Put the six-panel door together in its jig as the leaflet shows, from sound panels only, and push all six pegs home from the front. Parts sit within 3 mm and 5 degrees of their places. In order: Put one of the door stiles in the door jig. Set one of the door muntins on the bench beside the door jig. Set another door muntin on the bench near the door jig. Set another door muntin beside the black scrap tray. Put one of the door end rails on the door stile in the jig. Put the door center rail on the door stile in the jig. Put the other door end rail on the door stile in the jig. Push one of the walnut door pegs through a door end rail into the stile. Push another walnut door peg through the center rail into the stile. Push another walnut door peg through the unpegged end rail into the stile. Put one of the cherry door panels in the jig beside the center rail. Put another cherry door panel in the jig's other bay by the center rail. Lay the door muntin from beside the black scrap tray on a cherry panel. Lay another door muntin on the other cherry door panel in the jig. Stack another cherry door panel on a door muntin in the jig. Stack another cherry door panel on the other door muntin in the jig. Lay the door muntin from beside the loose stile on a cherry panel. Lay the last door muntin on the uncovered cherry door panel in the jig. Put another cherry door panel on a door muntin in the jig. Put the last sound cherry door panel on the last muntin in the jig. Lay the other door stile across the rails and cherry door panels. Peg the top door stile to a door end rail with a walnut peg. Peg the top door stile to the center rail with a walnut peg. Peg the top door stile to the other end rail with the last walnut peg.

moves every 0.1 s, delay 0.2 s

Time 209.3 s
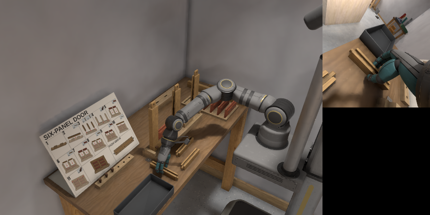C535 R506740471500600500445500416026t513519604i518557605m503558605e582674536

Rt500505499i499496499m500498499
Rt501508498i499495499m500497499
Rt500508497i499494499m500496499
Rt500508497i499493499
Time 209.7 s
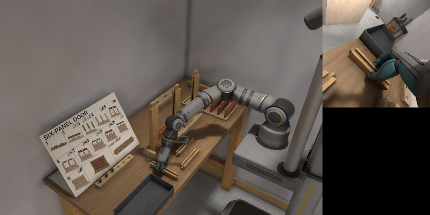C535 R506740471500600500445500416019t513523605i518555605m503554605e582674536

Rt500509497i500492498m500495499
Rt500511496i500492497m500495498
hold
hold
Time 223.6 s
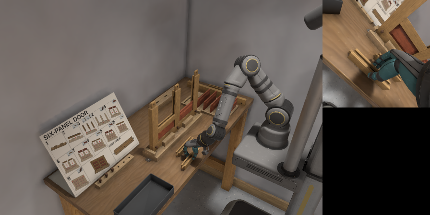C535 R539739490500600500416500555018t513523605i518553606m505553605e596632516

R500476501
R500484500
hold
hold
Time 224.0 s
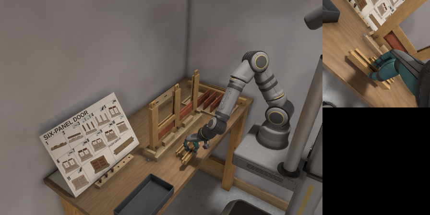C535 R539730490500600500416499555018t513523605i518553606m505553605e603627514

hold
hold
R499491509
R499482517
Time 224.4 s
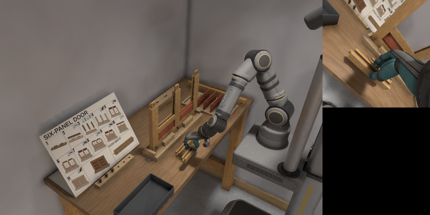C535 R539728490500600500416500555018t513523605i518553606m505553605e605625514

R498468527
R497456534
R496446538499501499500
R496440539
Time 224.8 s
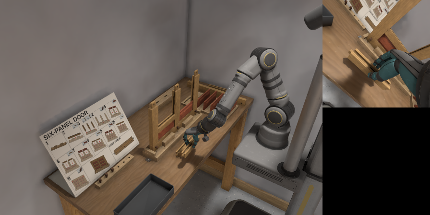C535 R538724494500600500416500555018t513523605i518553606m505553605e610623513

R495436538
R494434536
R493431534
R494430533499500501500
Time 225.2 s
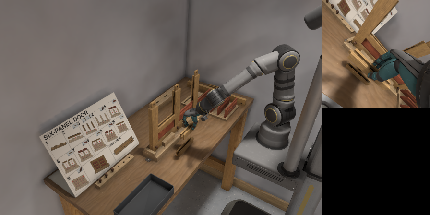C535 R538706506501600499417501556018t513523605i518553606m505553605e626617501

R496430535
R497433538
R498437544499500500500
R499442549
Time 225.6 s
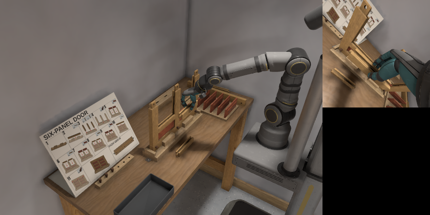C535 R536685517500600499418501557018t513523605i518553606m505553605e633617491

R500448556499501499500
R501455562
R502464566
R503474566499501500500
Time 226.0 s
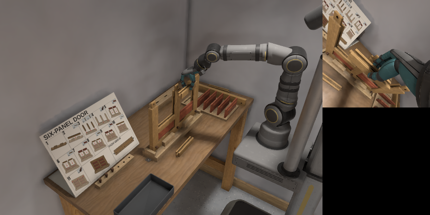C535 R535664533501600498418502557018t513523605i518553606m505553605e633616494

R503488559
R503500549
R502510533
R501515520
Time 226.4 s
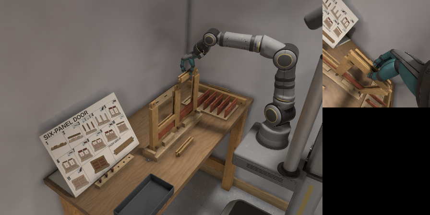C535 R536657552501600497418503557018t513523605i518553606m505553605e628617503

R500513509
hold
hold
hold
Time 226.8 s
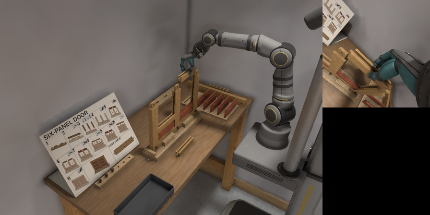C535 R537660559501600497418503558018t513523605i518553606m505553605e627617508

hold
hold
R500502501502501498500
R500505501504501497500
R500510501504501497500
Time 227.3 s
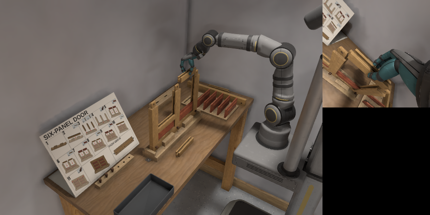C535 R537661559501600497418502558018t513523605i518553606m505553605e627617508

R500513500
R500515500
R499515500
R499514500
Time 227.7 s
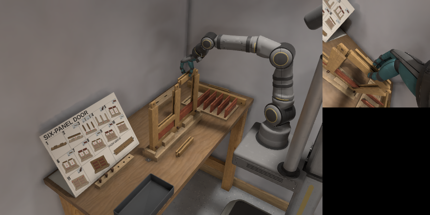C535 R537664559504600501419503559018t513523605i518553606m505553605e626617508

R500513500
R500513501499500501500
R501512502498500501500
R501512502497500502500
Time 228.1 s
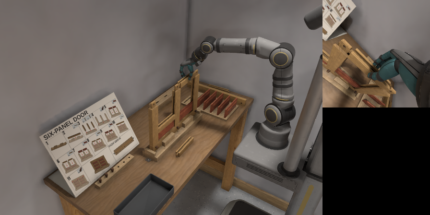C535 R536669559504600501419503559018t513523605i518553606m505553605e626617508

R501511502497500502500
R501508502497500502500
R501505502
hold
